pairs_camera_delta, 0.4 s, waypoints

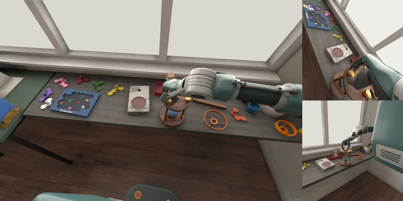R 77 1 566, -1 60 80, -44 -72 53, 19, tips 15 30 124, 24 64 125, 6 63 125, -10 41 58, -21 40 52. Base. Camera 651, 0 -60 -80

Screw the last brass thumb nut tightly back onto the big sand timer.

position x=+0 y=+1 z=+2 rotation rx=-0.1 ry=+26.0 rz=+34.7 grip=-15 thumb thumb_x=+1 thumb_y=+10 thumb_z=-3 index index_x=-1 index_y=-4 index_z=-2 middle middle_x=+0 middle_y=-5 middle_z=-2 ring ring_x=-1 ring_y=+3 ring_z=-2 little little_x=+0 little_y=+2 little_z=-2 | base forward=+0 left=+0 turn_left=+0.0
